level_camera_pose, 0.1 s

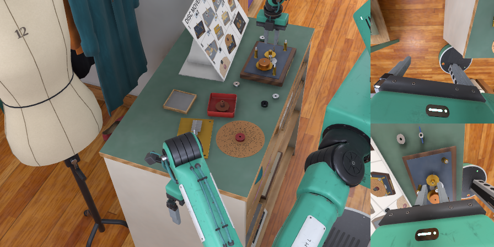R 241 1102 1428, 0 100 0, 92 0 -40, 26. L -72 985 633, 0 100 0, 57 0 82, 110. Base. Camera 1209, -6 73 68, 100 9 0
R560776607500600500592500460026 L482746408500600500557500582110 B500500500

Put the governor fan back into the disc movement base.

R563768614500600500592499461026
